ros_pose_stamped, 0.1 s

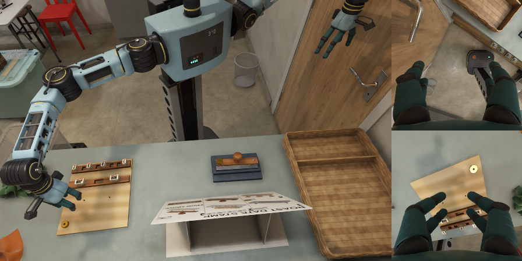R 301 -678 143, 0 3 -100, -73 -68 -2, 37, tips 18 -27 131, 19 27 131, -19 27 131, -19 -27 131. L 402 410 348, 0 0 -100, 0 -100 0, 112, tips 19 66 131, 19 -66 131, -19 -66 131, -19 66 131. Base. Camera 775 -439 863, -53 30 -80, 55 84 -5
right_pose: {position: {x: 0.3009, y: -0.6783, z: 0.1430}, orientation: {x: -0.917, y: 0.398, z: 0.005, w: 0.011}}
right_gripper: {position: 0.0374}
right_thumb: {thumb_x: 0.0182, thumb_y: -0.0268, thumb_z: 0.1309}
right_index: {index_x: 0.0186, index_y: 0.0268, index_z: 0.1311}
right_middle: {middle_x: -0.0186, middle_y: 0.0268, middle_z: 0.1311}
right_ring: {ring_x: -0.0186, ring_y: -0.0267, ring_z: 0.1309}
left_pose: {position: {x: 0.4020, y: 0.4101, z: 0.3479}, orientation: {x: 1.000, y: 0.000, z: -0.001, w: 0.001}}
left_gripper: {position: 0.1117}
left_thumb: {thumb_x: 0.0186, thumb_y: 0.0661, thumb_z: 0.1311}
left_index: {index_x: 0.0186, index_y: -0.0661, index_z: 0.1310}
left_middle: {middle_x: -0.0186, middle_y: -0.0661, middle_z: 0.1310}
left_ring: {ring_x: -0.0186, ring_y: 0.0661, ring_z: 0.1310}
base: {forward: 0.0000, left: 0.0000, turn_left: 0.000}

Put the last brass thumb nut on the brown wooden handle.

right_pose: {position: {x: 0.2884, y: -0.7322, z: 0.1005}, orientation: {x: -0.909, y: 0.416, z: 0.001, w: 0.003}}
right_gripper: {position: 0.0371}
right_thumb: {thumb_x: 0.0182, thumb_y: -0.0269, thumb_z: 0.1309}
right_index: {index_x: 0.0186, index_y: 0.0270, index_z: 0.1311}
right_middle: {middle_x: -0.0186, middle_y: 0.0263, middle_z: 0.1312}
right_ring: {ring_x: -0.0186, ring_y: -0.0260, ring_z: 0.1309}
left_pose: {position: {x: 0.4021, y: 0.4101, z: 0.3479}, orientation: {x: 1.000, y: 0.000, z: -0.001, w: 0.000}}
